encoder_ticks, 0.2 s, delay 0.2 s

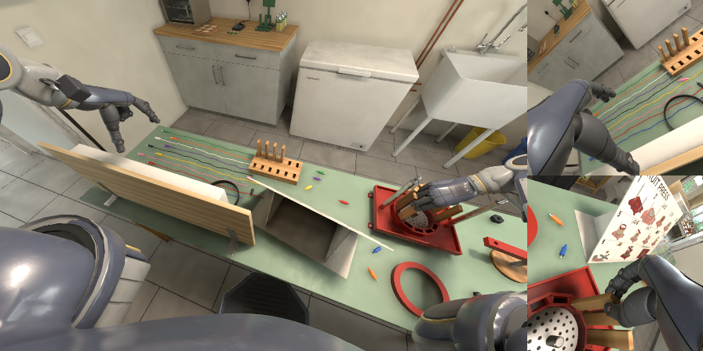R joints 64 74 -80 38 108 -106 -141, 451 -469 927, 21 14 -97, -38 92 5, 7, tips 15 36 124, 24 58 126, 7 57 126, -10 43 56, -22 42 51. L joints 89 84 -52 107 91 -92 6, 402 380 1172, 0 0 -100, -98 18 0, 96, tips 15 12 123, 23 -106 124, 6 -106 125, -10 -40 66, -21 -39 60. Torso joints 618. Base. Camera 105 11 1469, 58 9 -81, 15 -99 0
2779,2893,1141,2476,3280,843,445,7,15,36,124,24,58,126,7,57,126,-10,43,56,-22,42,51,3055,3006,1460,3261,3084,1006,2120,96,15,12,123,23,-106,124,6,-106,125,-10,-40,66,-21,-39,60,618,0,0,2048

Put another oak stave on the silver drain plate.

2779,2890,1141,2475,3278,846,443,8,15,34,125,24,59,126,7,59,126,-11,43,56,-22,42,51,3055,3006,1460,3261,3084,1006,2120,96,15,12,123,23,-106,124,6,-106,125,-10,-40,66,-21,-39,60,618,0,0,2048
